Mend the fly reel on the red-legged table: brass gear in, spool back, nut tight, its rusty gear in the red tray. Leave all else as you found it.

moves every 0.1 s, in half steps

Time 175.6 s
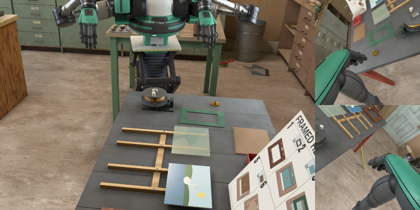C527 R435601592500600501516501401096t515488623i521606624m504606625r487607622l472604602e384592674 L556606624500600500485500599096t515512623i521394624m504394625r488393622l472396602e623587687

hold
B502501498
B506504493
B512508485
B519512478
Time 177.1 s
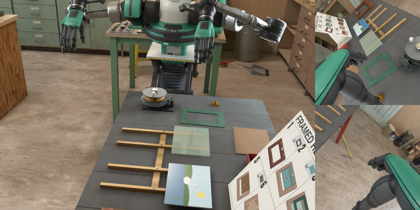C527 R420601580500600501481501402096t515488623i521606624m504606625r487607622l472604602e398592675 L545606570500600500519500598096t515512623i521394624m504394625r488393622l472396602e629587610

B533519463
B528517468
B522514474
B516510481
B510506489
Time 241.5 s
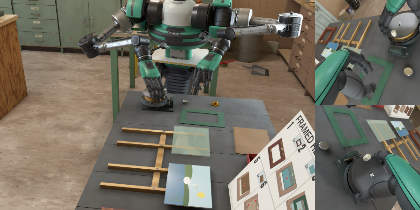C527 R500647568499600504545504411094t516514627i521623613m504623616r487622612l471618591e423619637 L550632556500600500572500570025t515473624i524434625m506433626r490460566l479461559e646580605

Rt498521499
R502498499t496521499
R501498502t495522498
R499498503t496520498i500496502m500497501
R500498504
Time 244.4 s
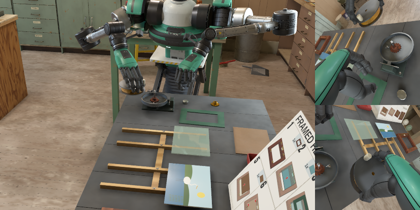C527 R476629546498600504554505416092t509519627i521626611m503626614r487623611l471618591e421608632 L529634558500600499576501565025t515473624i524434625m506433626r490460566l479461559e634574590

R450496452497494499500 L404508515499510503500
R468498469497496499500 L405508514499510503500e415482443
R485496485498498501500 L407506513499508503500
R495496496 L413504512499508503500
L435504510499506503500
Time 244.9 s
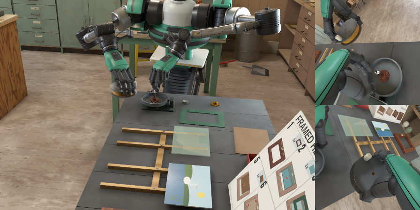C527 R470629540498600503556504417092t509519627i521626611m503626614r487623611l471618591e422607629 L505636561499600499581501559025t515473624i524434625m506433626r490460566l479461559e611570575

L458502506
L481500503498502501500
R501498502 L494500501
hold
hold
L504514498
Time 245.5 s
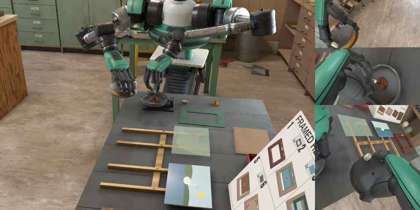C527 R470629540498600503556504417092t509519627i521626611m503626614r487623611l471618591e422607630 L501636562498600498582502558025t515473624i524434625m506433626r490460566l479461559e606571573

L505530497
L505540497e501514497
L504544498
L501542502
L501536502
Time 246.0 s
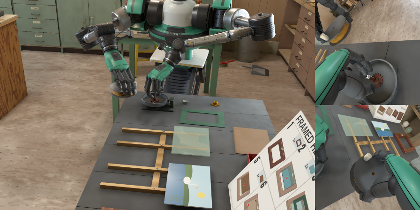C527 R470629540498600503556504417092t509519627i521626611m503626614r487623611l471618591e422607630 L502646561498600499582502558025t515473624i524434625m506433626r490460566l479461559e605576572

L500522500
hold
hold
hold
Lt500495500i500504500m500506499
hold
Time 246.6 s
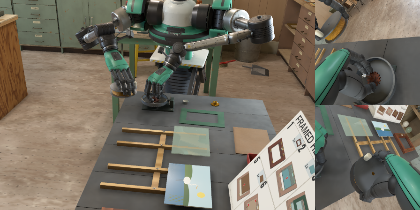C527 R470629540498600503556504417092t509519627i521626611m503626614r487623611l471618591e422607630 L502649561498600498582502558020t515471624i524436625m506437625r490460566l479461559e605577572

Lt500495500i500504500m500505500
Lt500501500i500504500m500504500
Lt500501500i500504500
Lt500496499i500500499m500501499r500500499
Lt501490498i499502499m500502499r500500497l500500498
Lt501489498m500502499
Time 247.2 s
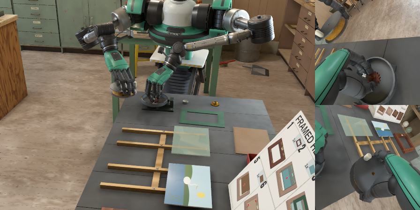C527 R470629540498600503556504417092t509519627i521626611m503626614r487623611l471618591e422607630 L502649561498600498582502558014t515469624i524440625m506442624r490460565l479461559e605577572

Lt501490497r500500497l501500497
Lt501490497i500504499m500502499r500500497
Li500505499m500503499r500500497l501499498
Lr500500497l500500498
Lr500500497l500500498
L498490501l500500498
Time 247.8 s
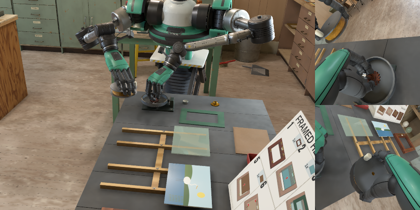C527 R470629540498600503556504417092t509519627i521626611m503626614r487623611l471618591e422607630 L502649561498600498582502558011t514468624i524440625m506443624r490460560l479460554e605577572

L498476501r500499497l500499498
L497462499l500499498
L499454498e505474504
L500452500t502491498i499502499r499499499l500499499e503472505
L500454500t501493499i500501500m500501500l500499499e506472506
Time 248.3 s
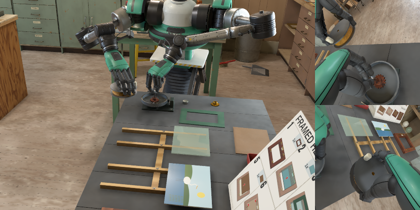C527 R470629540498600503556504417092t509519627i521626611m503626614r487623611l471618591e422607630 L502640561498600498581502558003t515462623i523444624m506445623r490459557l478459552e606572572

L501456497t501495499r499498499e510480506
L503472496i500501500m500501500e509490504
Lt499507502i500498501m500496502r500502510l501502508e501494502
hold
hold
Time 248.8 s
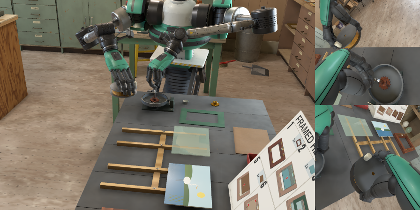C527 R470629540498600503556504417092t509519627i521626611m503626614r487623611l471618591e422607630 L502634560498600498582502558005t515462623i523443625m506443625r490460564l479460557e607569573

hold
L499504503t500505501i500495501m500495500
L498510505500498500500t501509500i500491500m500491500
hold
Lt500505500
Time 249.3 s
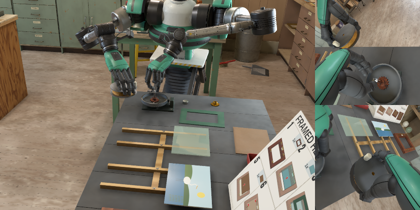C527 R470629540498600503556504417092t509519627i521626611m503626614r487623611l471618591e422607630 L502636561498600498581502559022t515471624i523435625m506434625r490460566l479460559e606570573

hold
hold
L501516502
L501532502
L500542500
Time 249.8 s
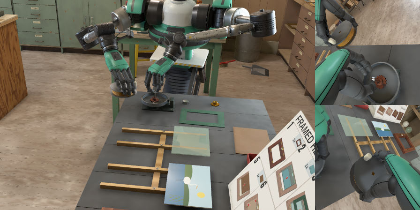C527 R470629540498600503556504417092t509519627i521626611m503626614r487623611l471618591e422607630 L502640561498600498581502559026t515473624i523433625m506433625r490460566l479460559e606572573

L500544500
L500542500
L500536500
L501522502
hold
